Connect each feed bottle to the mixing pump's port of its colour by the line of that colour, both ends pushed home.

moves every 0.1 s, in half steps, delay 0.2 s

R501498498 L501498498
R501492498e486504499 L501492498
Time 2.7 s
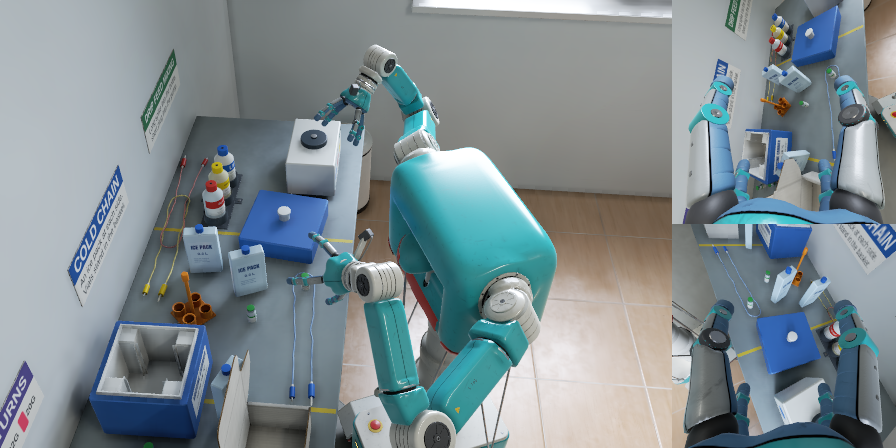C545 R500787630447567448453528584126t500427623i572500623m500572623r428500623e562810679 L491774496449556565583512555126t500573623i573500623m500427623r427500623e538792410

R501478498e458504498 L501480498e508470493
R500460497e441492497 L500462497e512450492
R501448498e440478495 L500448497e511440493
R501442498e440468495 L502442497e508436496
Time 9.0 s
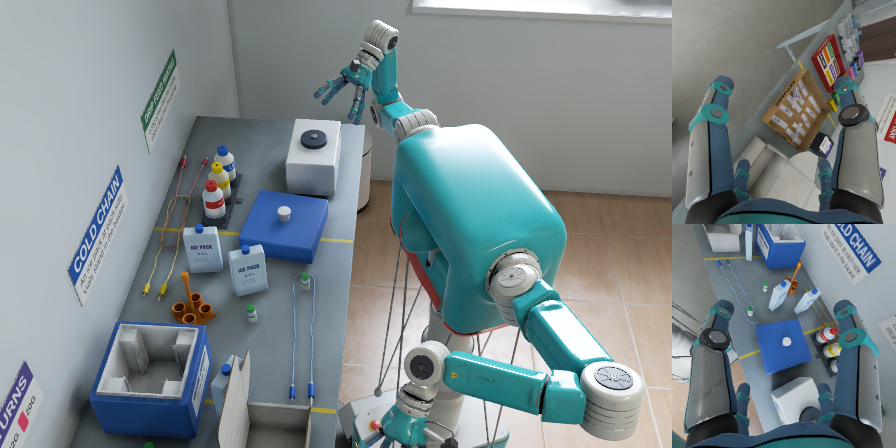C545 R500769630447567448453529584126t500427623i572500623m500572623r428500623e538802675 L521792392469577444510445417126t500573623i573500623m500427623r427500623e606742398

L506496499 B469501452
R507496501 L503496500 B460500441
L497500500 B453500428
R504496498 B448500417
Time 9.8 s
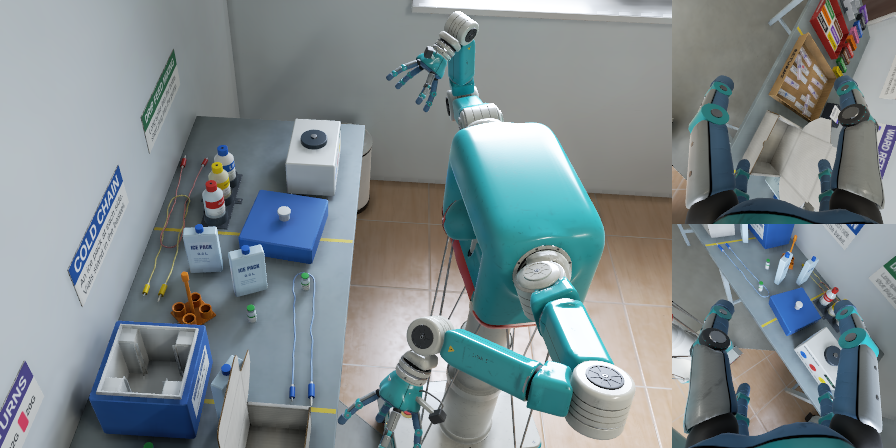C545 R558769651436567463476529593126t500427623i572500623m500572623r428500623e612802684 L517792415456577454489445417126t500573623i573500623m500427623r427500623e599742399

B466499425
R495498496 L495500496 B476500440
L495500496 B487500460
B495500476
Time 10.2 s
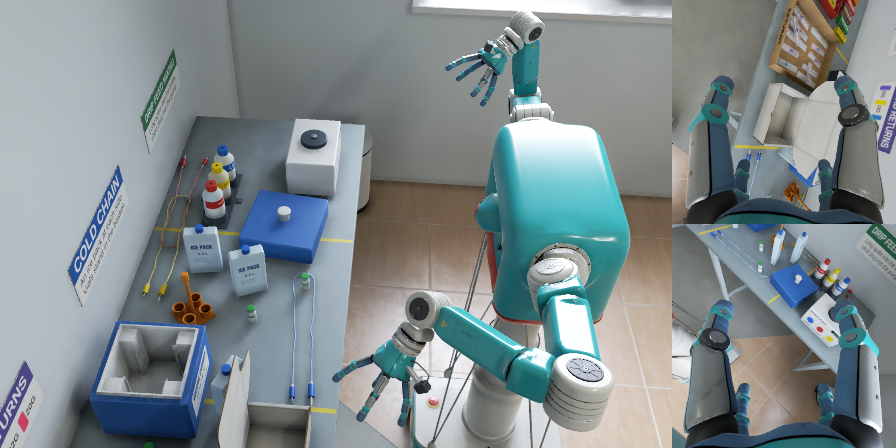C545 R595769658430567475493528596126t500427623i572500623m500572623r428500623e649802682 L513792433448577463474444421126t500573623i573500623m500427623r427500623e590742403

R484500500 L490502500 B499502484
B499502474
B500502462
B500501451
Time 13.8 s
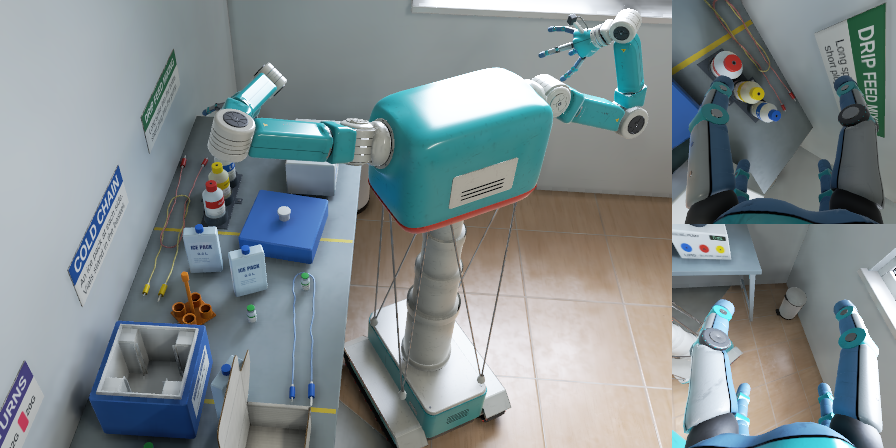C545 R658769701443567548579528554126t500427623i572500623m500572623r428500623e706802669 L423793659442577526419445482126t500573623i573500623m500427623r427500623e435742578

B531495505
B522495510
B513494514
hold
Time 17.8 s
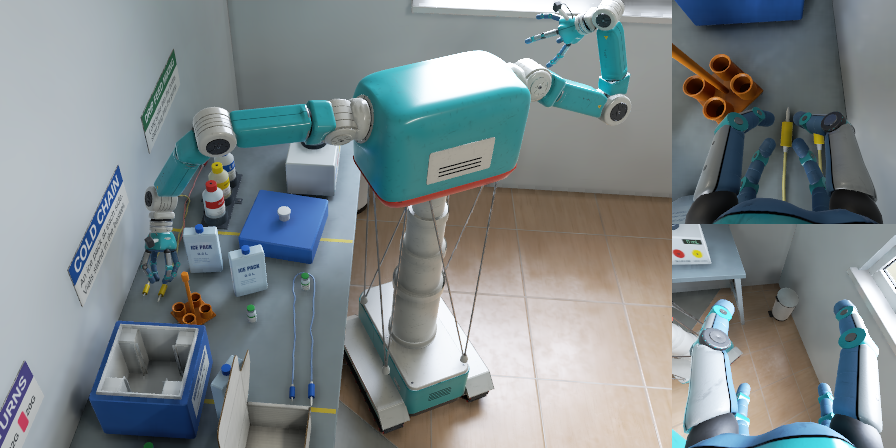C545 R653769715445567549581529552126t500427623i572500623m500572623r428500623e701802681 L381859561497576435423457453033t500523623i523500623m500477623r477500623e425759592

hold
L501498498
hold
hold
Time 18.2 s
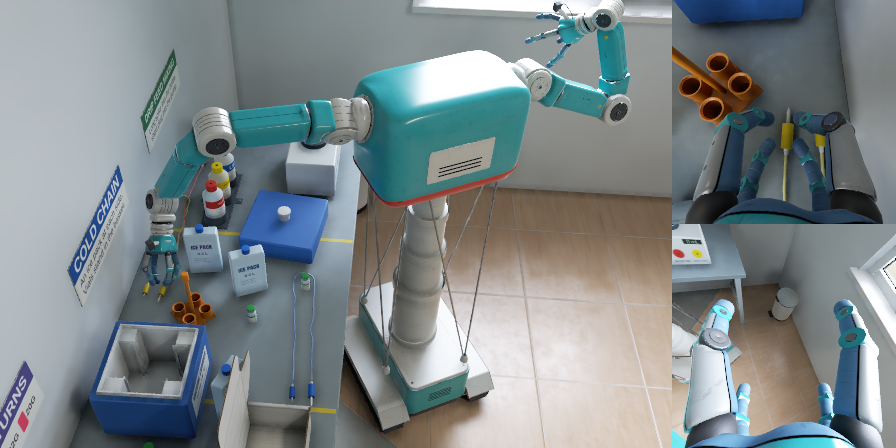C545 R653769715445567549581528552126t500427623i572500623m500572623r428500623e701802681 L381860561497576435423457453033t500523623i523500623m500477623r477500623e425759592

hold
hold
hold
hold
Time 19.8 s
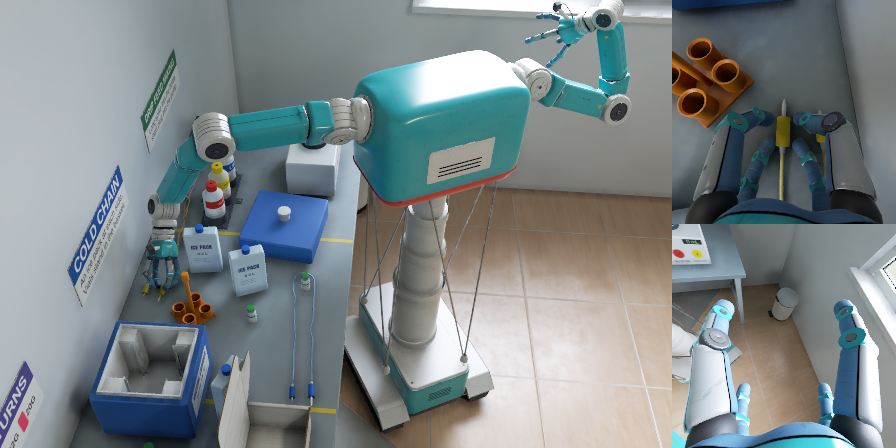C545 R653769715445567549581529552126t500427623i572500623m500572623r428500623e701802681 L380866562495576436422457455033t500523623i523500623m500477623r477500623e424765594

L501500498
L501502498
hold
hold
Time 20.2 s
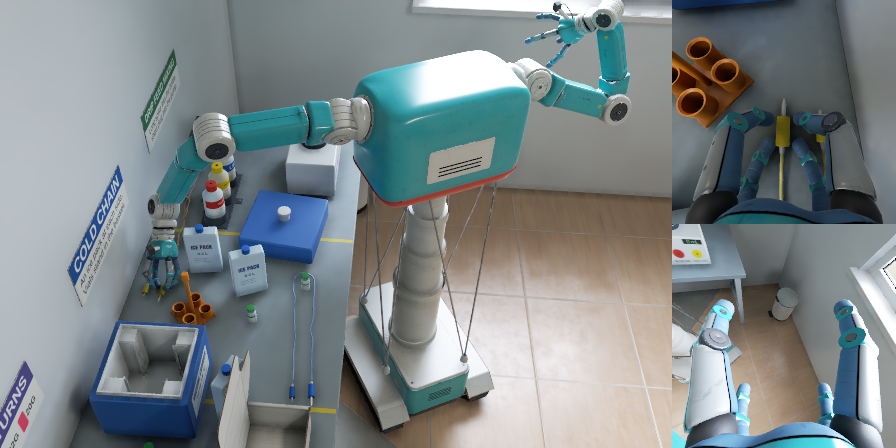C545 R653769715445567549581529552126t500427623i572500623m500572623r428500623e701802681 L380866562495576436422457455033t500523623i523500623m500477623r477500623e424765594

L500502500t500496500i497500500m500504500r502500501
L500504500t500495500i496500500r503500501
L500504500t500495500i496500500m500505500r503500501
L500504500t500495500i496500500m500505500r503500501
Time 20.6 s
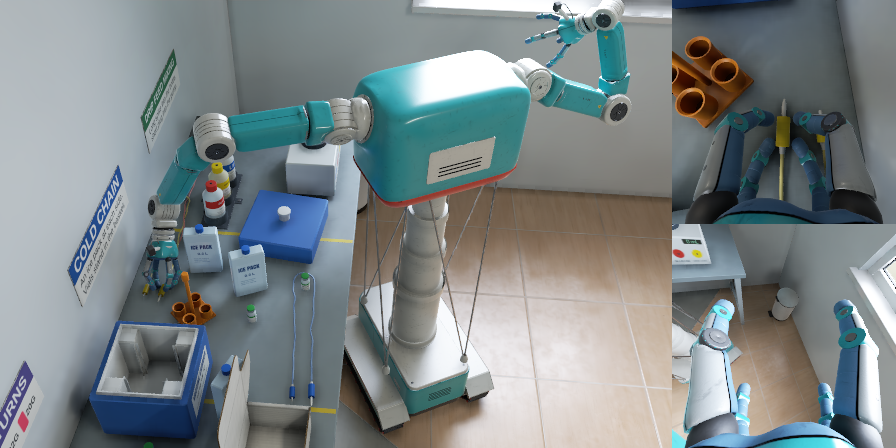C545 R654769716445567549581529552126t500427623i572500623m500572623r428500623e701802681 L380866562495576436422457455030t500521623i522500623m500478623r479500622e424766594

L501506498t500495500i496500500m500500501r499500501
L501506498t500495500i496500500m500499500
L501506498501500498500t500495500i496500500
Lt500495500i495500500
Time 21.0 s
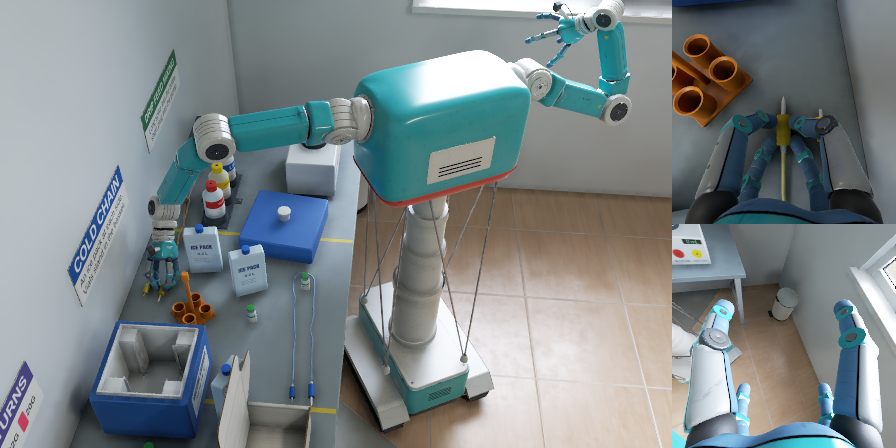C545 R654769716445567549581529552126t500427623i572500623m500572623r428500623e701802681 L380867562495576436422457455020t500515623i518500623m500482623r483500623e424766594

Lt500495500i495500500
Lt500495500i495500500
Lt500495500i495500500
Lt500500499i495500500
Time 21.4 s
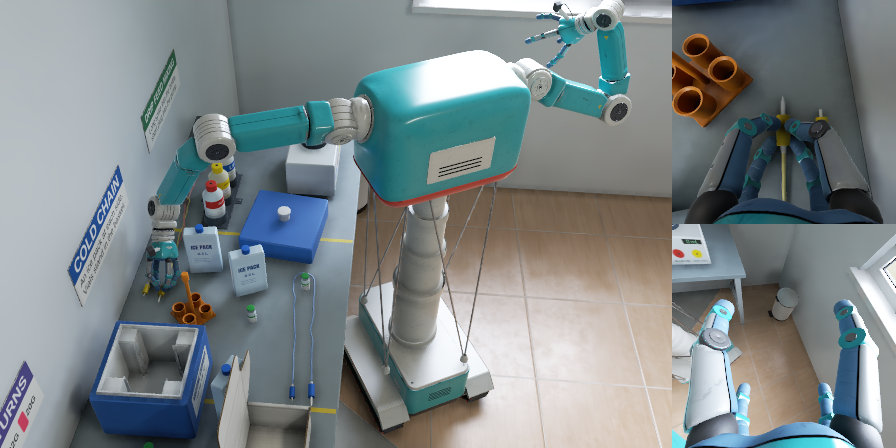C545 R654769716445567549581529552126t500427623i572500623m500572623r428500623e701802681 L380867562495577436422457455014t500509623i513500623m500481623r483500622e424766594

L500502500t500499499i498500500r499500501
L500500500t500490494i488500493m500512495r511500495
L500492500t500482489i478500484m500523487r522500487
L500482500t500478485i471500476m500531480r530500480
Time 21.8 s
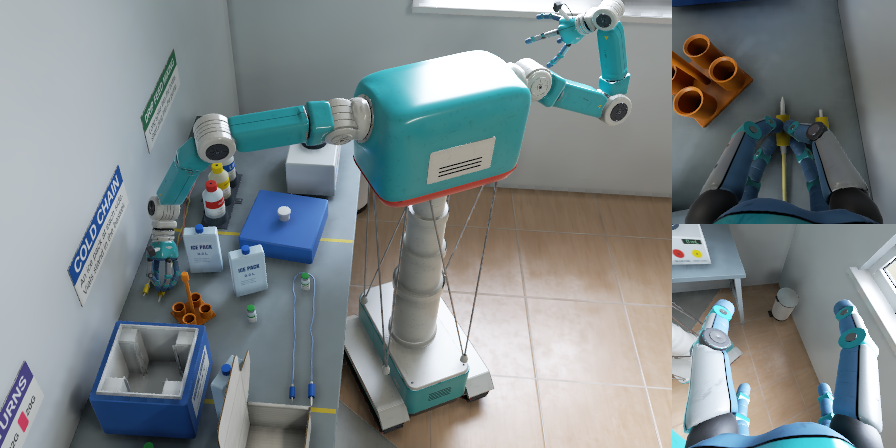C545 R654769716445567549581529552126t500427623i572500623m500572623r428500623e701802681 L380867562495577436422457455014t500508623i510500624m500481623r483500623e424766594

L500472503i473500478m500529480r527500481
L500468500t500484489i477500483m500526484r523500486
L500472500t500488493i482500488m500520489r518500490
L500478500
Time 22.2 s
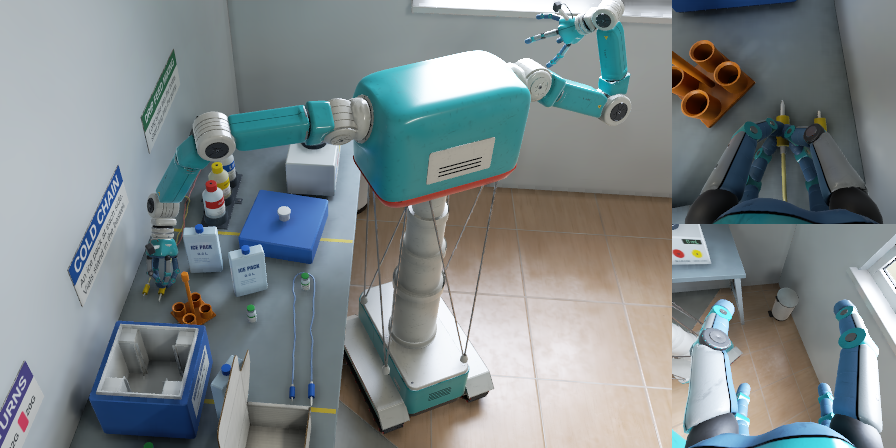C545 R653769715445567549581528552126t500427623i572500623m500572623r428500623e701802681 L380863562495577436422457455006t500502621i507500621m500483622r486500621e425761593

L498484499t500488492
L500490500m500521488
Li481500487
hold
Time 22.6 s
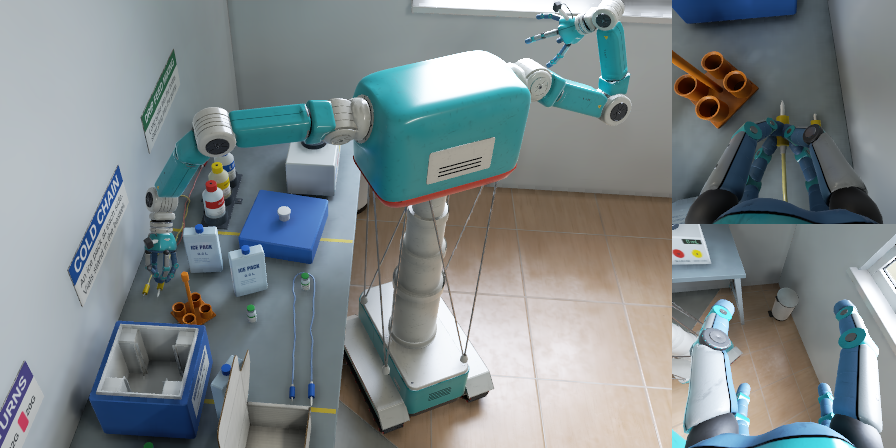C545 R653769715445567549581528552126t500427623i572500623m500572623r428500623e701802681 L380859562495577436422457455006t500503621i507500621m500483622r486500622e425759592

hold
L501478498501496506500
L500454500501490511500
L498434499503484518500r518499489
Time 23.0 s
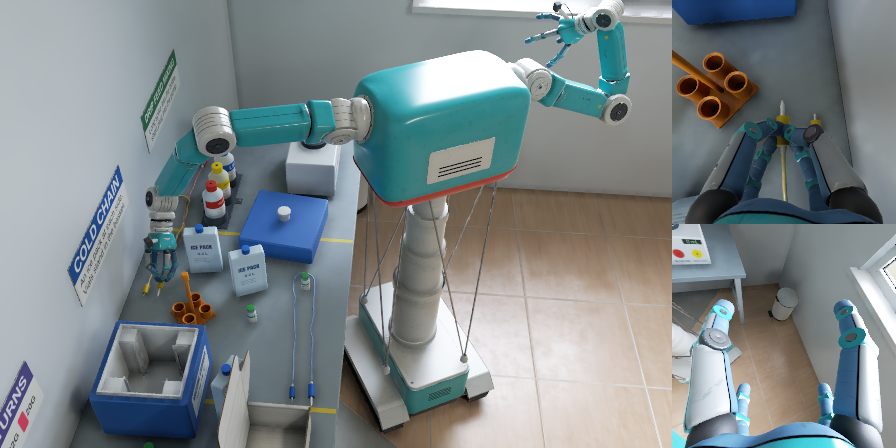C545 R653769715445567549581528552126t500427623i572500623m500572623r428500623e701802681 L380859562495577436422457455006t500503621i507500621m500483622r486500622e426757591

L500428500505480522500r518499489
L500424500504478527500r518499489
L502426504504476527500r518499489
L503430505506474528500r518499489
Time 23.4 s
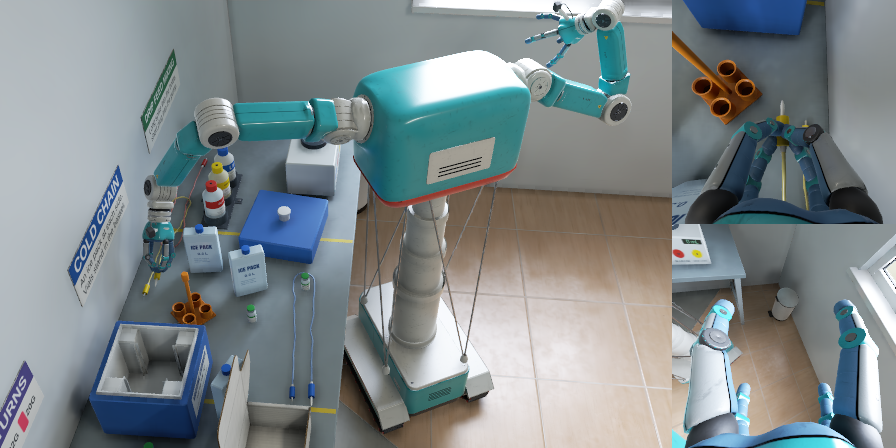C545 R653769715445567549581528552126t500427623i572500623m500572623r428500623e701802681 L380845562492578437435448444006t500503621i507500621m500483622r486500622e430745586

L504436508508474529500r518499489
L504444511508474529500r518499489
L506448515506476528500r518499489e527470478
L506452518506476528500m501521488r518499489
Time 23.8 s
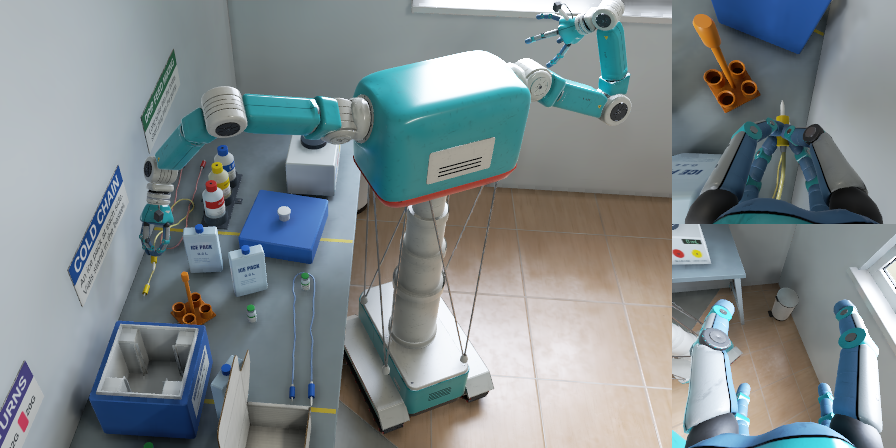C545 R653769715445567549581528552126t500427623i572500623m500572623r428500623e701802681 L381831563487578439459440431006t500503621i507500621m500483622r486500622e437735582

L508456522509476527500m501521488r518499489
L511458524510476529500m501521488r518499489
L510462529510476529500m501521488r518499490
L511464534510476529500m501521488r518499490
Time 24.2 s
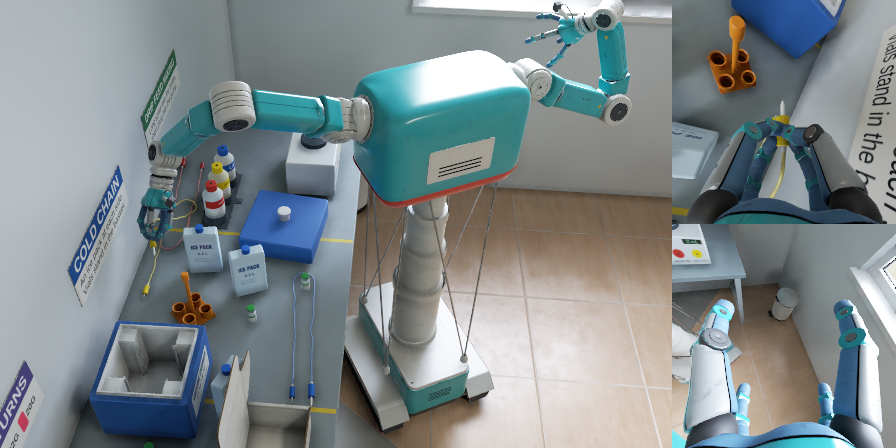C545 R653769715445567549581528552126t500427623i572500623m500572623r428500623e701802681 L382821568481579441485439423006t500503621i507500621m500483622r486500622e443729578

L514468537510476529500m501521488r518499490
L516470541510476529500m501521488r518499489
L519472546513478528500m501521488r518499489
L520476552514478527500m501521488r518499489
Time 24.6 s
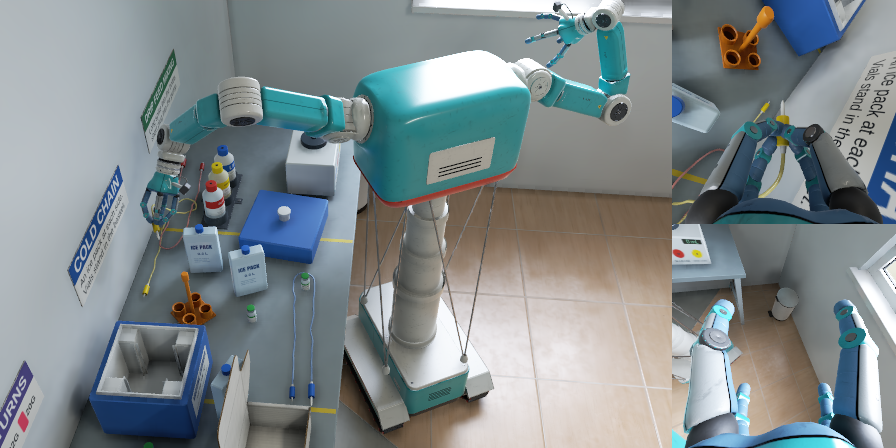C545 R653769715445567549581528552126t500427623i572500623m500572623r428500623e701802681 L385814575474579444512445418006t500503621i507500621m500483622r486500622e447725576

L520478555514478527500m501521488r518499490
L523480561516478528500m501521488r518499490
L525484566516480528500m501521488r518498490
L528486571519480528500m501521488r518498490e495510496
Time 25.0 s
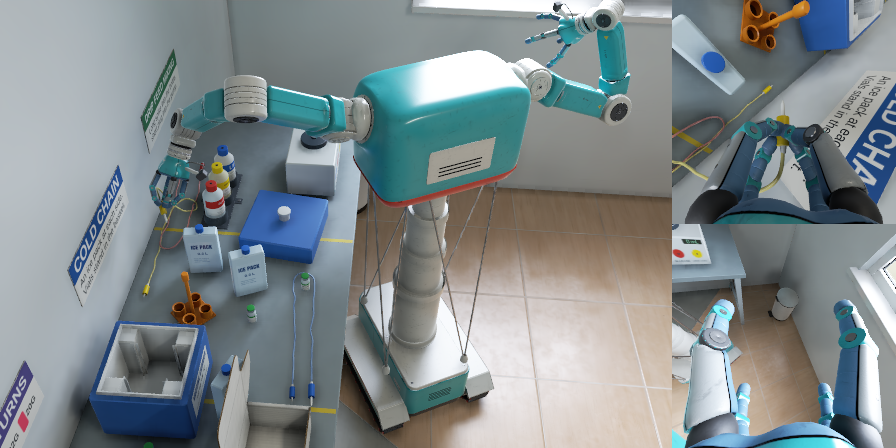C545 R653769715445567549581528552126t500427623i572500623m500572623r428500623e701802681 L389809587467578447535458416006t500503621i507500621m500483622r486500622e449724575

L530488575520480526500m501521488r518498489
L530490581520480526500m501521488r518498489
L531494583521482525500m501521488r518498490
L531498589524482524500m501521488r518498490
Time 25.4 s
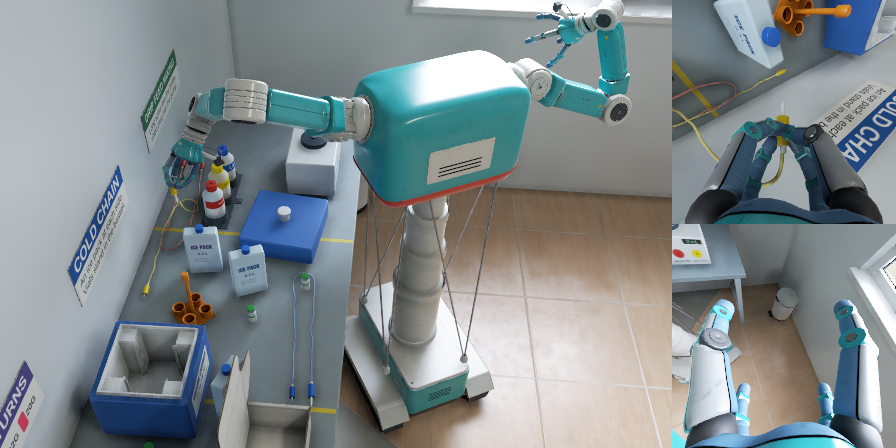C545 R653769715445567549581528552126t500427623i572500623m500572623r428500623e701802681 L395807602459578453554479419006t500503621i507500621m500483622r486500622e447726575

L531500589525484523500m501521488r518498490
L535506591527484521500m501521488r518498490
L536510596527484521500m502521488r518498490
L535514597528486520500m502521488r518498490
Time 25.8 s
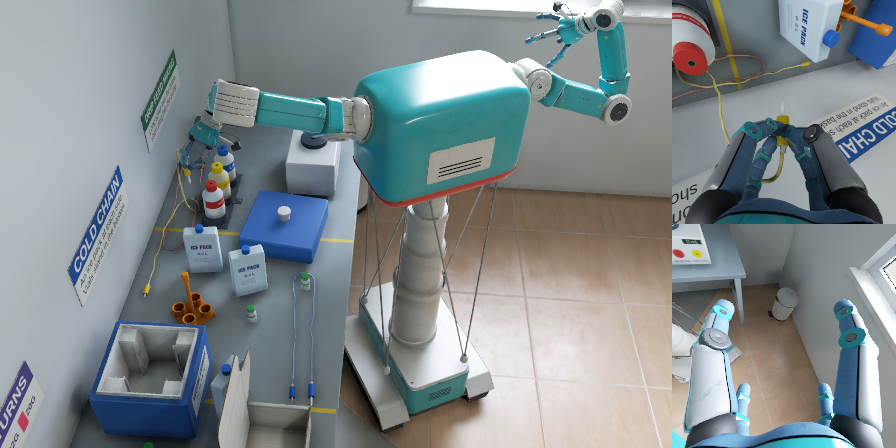C545 R653769715445567549581528552126t500427623i572500623m500572623r428500623e701802681 L402806622450578461566504425006t500503621i507500621m500483622r486500622e439732581

L535520597532486518500m502521488r518498490
L532524585532488515500m502521488r518498490
L528528571528490512500m502521488r518498490
L520528549521492509500m502521488r518498490
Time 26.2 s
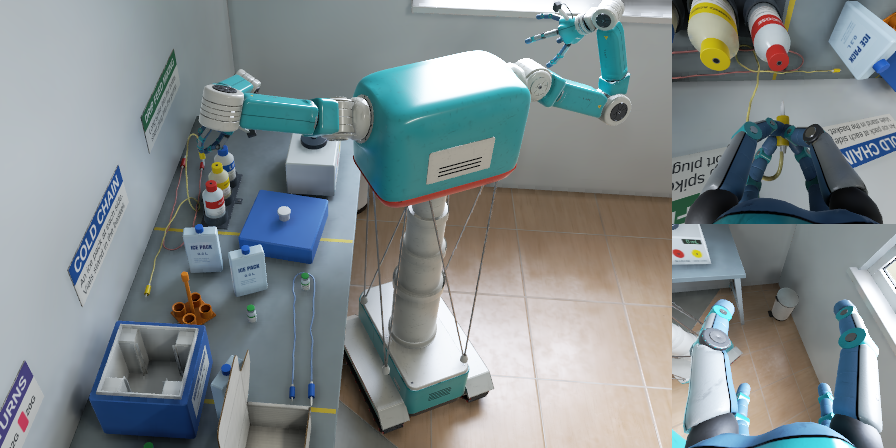C545 R653769715445567549581528552126t500427623i572500623m500572623r428500623e701802681 L409810643443578472571529436006t500503621i507500621m500483622r486500622e429743592

L512528533516496505500m502521488r518498490
L508522516510498503500m502521488r518498490
L503516505m502521488r518498490
L500508500m502521488r518498490
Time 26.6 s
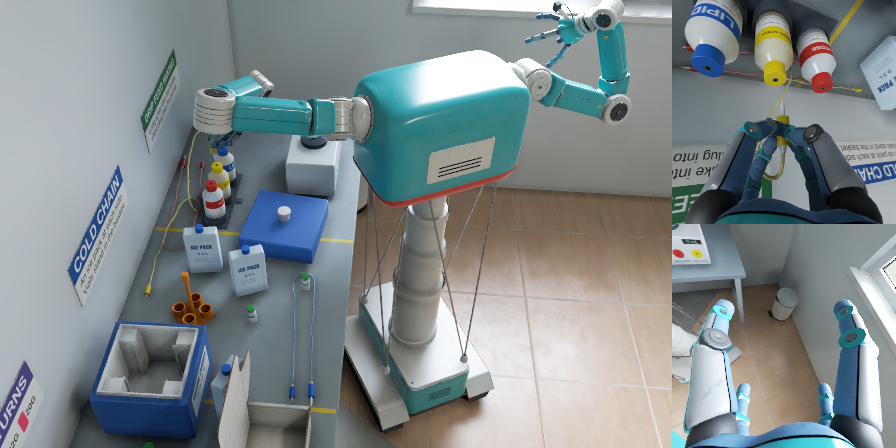C545 R653769716445567549581529552126t500427623i572500623m500572623r428500623e701802681 L413816653440578481572542444006t500503621i507500621m500483622r486500622e425749598

Lm502521488r518498490
Lm502521488r518498490
Lm502521488r518498490
Lm502521488r518498490
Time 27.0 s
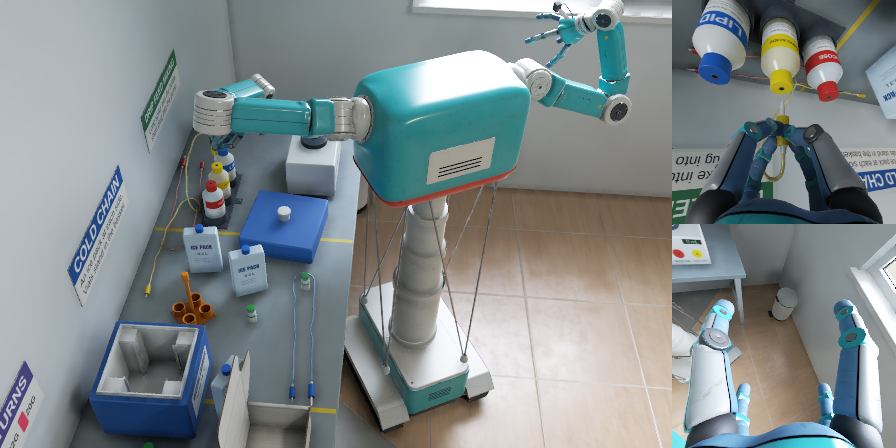C545 R653769715445567549581529552126t500427623i572500623m500572623r428500623e701802681 L413818654440578482572543445006t500503621i507500621m500483622r486500622e425750599

Lm502521488r518497490
Lm502521488r518497490
Lm502521488r518497490
Lm502521488r518497490
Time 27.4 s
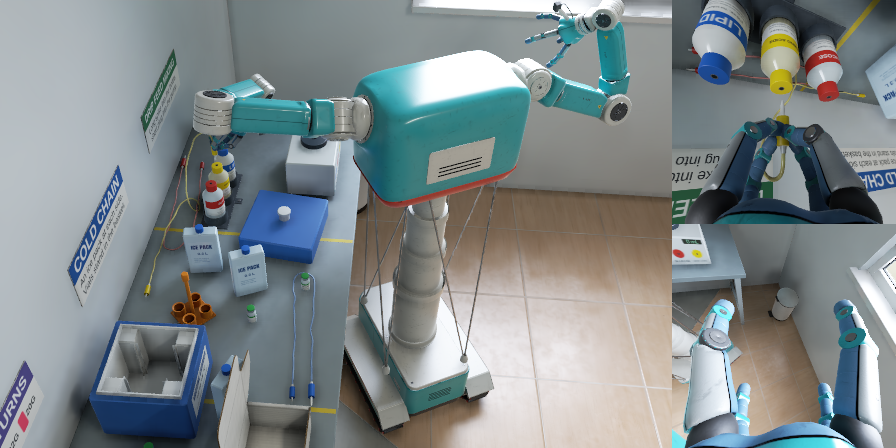C545 R653769715445567549581528552126t500427623i572500623m500572623r428500623e701802681 L413818654440578482572542445006t500503621i507500621m500483622r486500622e425750599

Lm502521488r518497490
Lm502521488r518497490
Lm502521488r518497490
L501498498m502521488r518497490
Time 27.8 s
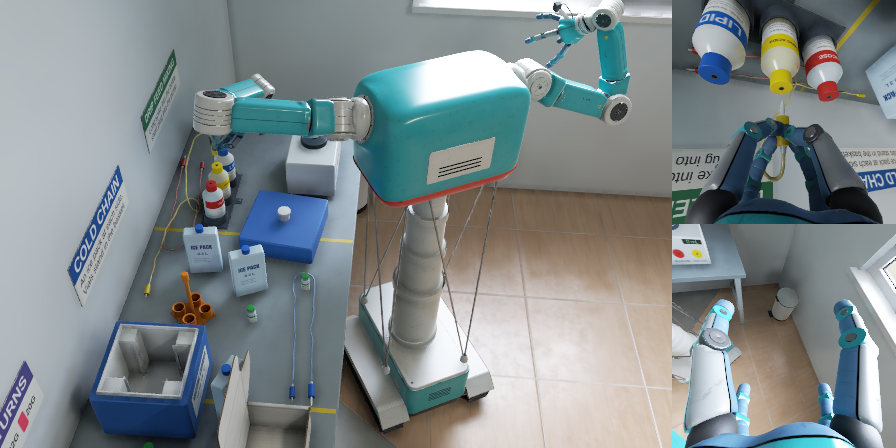C545 R653769715445567549581529552126t500427623i572500623m500572623r428500623e701802681 L413818654440578482572542444006t500503621i507500621m500483622r486500622e425750599

Lm502521488r518497490
Lm503521488r518497490
Lm503521488r518497490
L500500500m503521488r518497490
L500508500502500501500m503521488r518497490
L500514500m503521488r518497490
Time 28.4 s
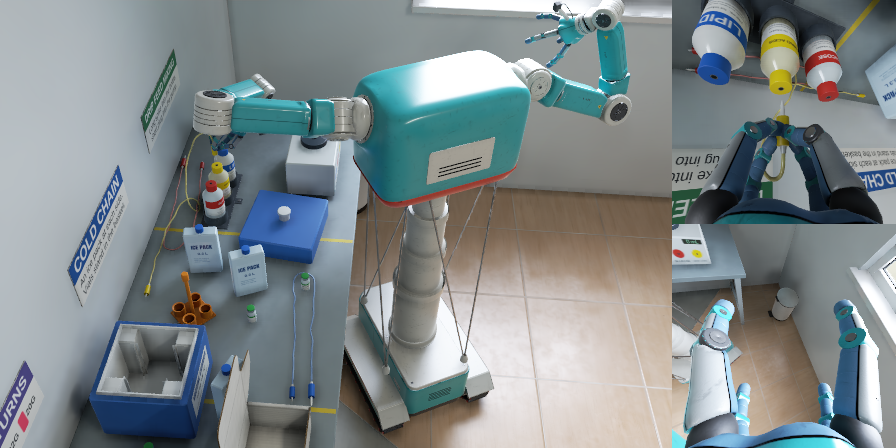C545 R653769715445567549581528552126t500427623i572500623m500572623r428500623e701802681 L413818653440578482572542445006t500503621i507500621m500483622r486500622e425750599

L500516500m503521488r518497490
L500514500m503521488r518497490
L501512498m503521488r518497490
L501512498m503521488r518497490
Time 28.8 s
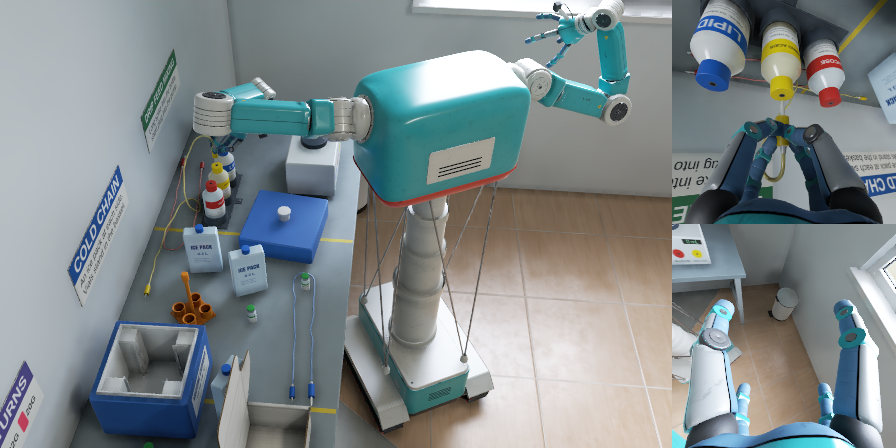C545 R653769715445567549581529552126t500427623i572500623m500572623r428500623e701802681 L413822654439577482571543445006t500503621i507500621m500483622r486500622e424752600

L501512498m503521488r518497490
L500512500m503521488r518497490
L500512500m503521488r518497490
L500514500m503521488r518497490
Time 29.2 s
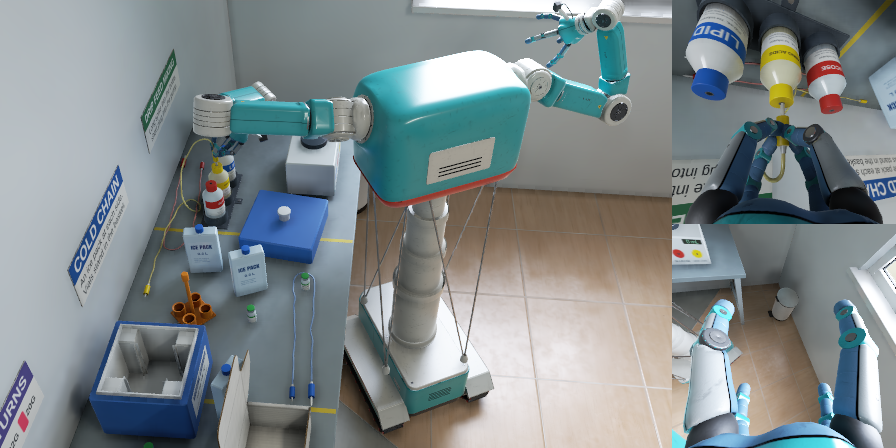C545 R653769715445567549581529552126t500427623i572500623m500572623r428500623e701802681 L413825653439577482571543445006t500503621i507500621m500483622r486500622e424753600

L501518498500500500500t500486490i479500484m503524485r520497487
L498518499t500485489i476500482m503527483r523497485
L497516498t500483487i474500479m503529480r526497482
L497518498m503529480r525497483
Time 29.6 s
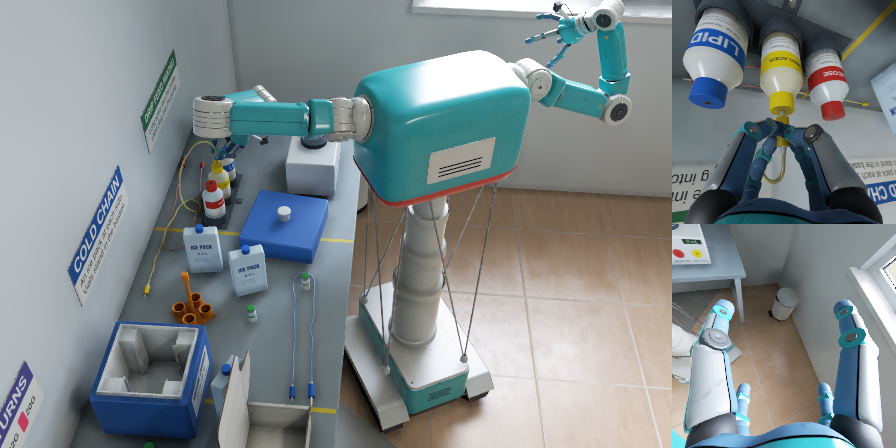C545 R654769715445567549581529552126t500427623i572500623m500572623r428500623e701802681 L413828654438577482571544445006t500502621i507500621m500483622r486500621e423755601

L497522498m503529480r525497483
L494524498m503529481r525497483
L494520498m503529481r525497483
L497516498m500528481r526500482
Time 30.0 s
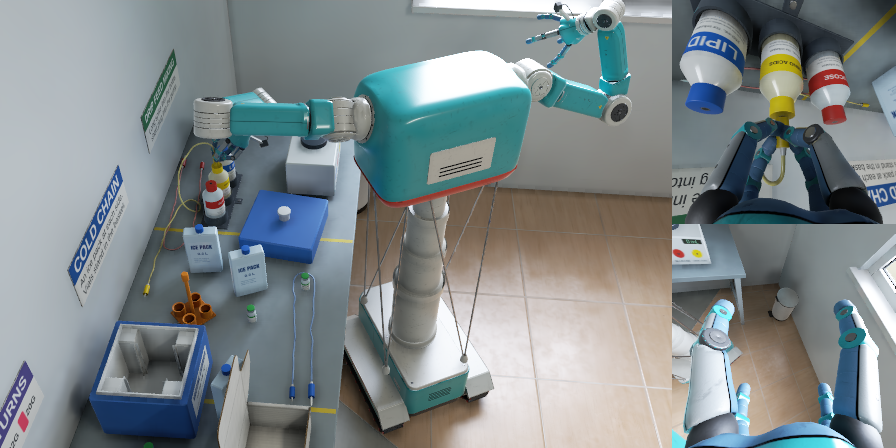C545 R654769715445567549581529552126t500427623i572500623m500572623r428500623e701802681 L413830654438577482571544445005t500501620i507500621m500483622r486500621e423756602

L495516496
L497512498
L500502497
L501496498
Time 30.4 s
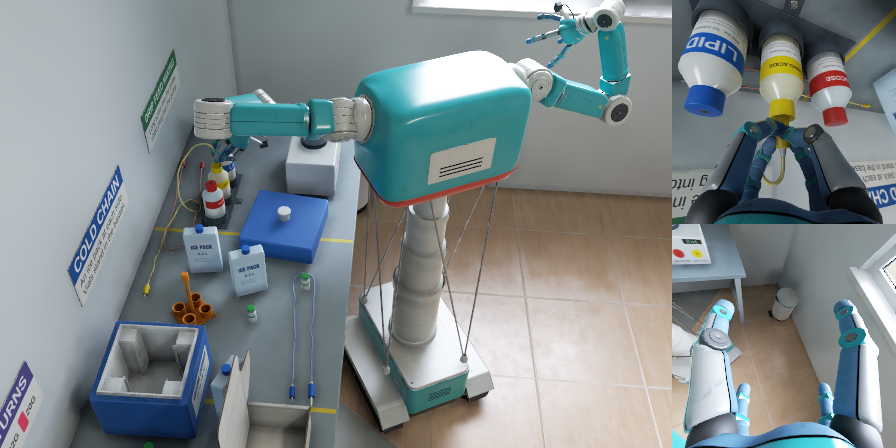C545 R654769715445567549581529552126t500427623i572500623m500572623r428500623e701802681 L413830654438577482571544445005t500501620i507500621m500483622r486500621e423756602

L500492500
L500492500
L500492500t500489493i481500487m500521489r519500489
Lt500488492i479500485m500523487r521500487
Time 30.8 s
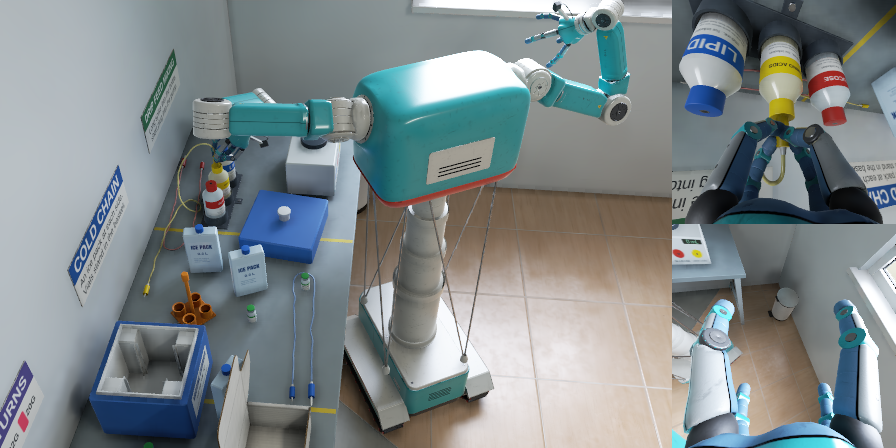C545 R653769715445567549581528552126t500427623i572500623m500572623r428500623e701802681 L413829653439577482571543445005t500501620i507500621m500483622r486500622e423756601

Lt500486490i476500482m500526484r523500484
Lt500484488i474500479m500529481r526500481
hold
hold
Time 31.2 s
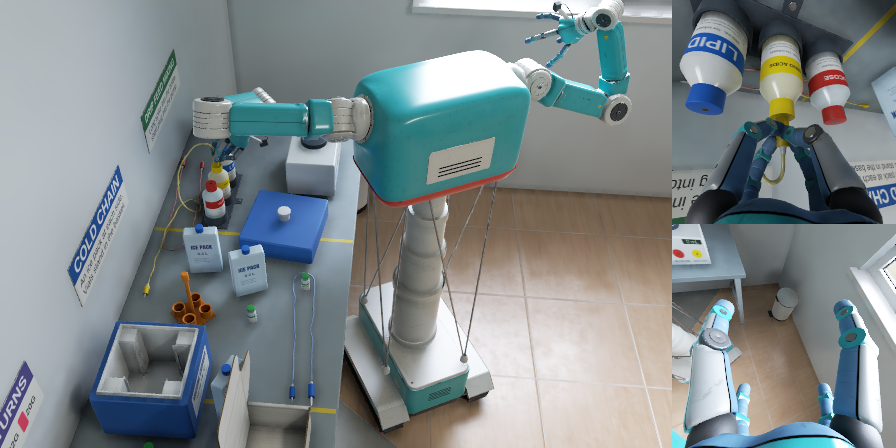C545 R653769715445567549581528552126t500427623i572500623m500572623r428500623e701802681 L413829654439577482571543445005t500501620i507500621m500483622r486500622e423756601

hold
hold
Li475500480m500527482r525500482
L500498500t500492495i487500492m500514493r513500493
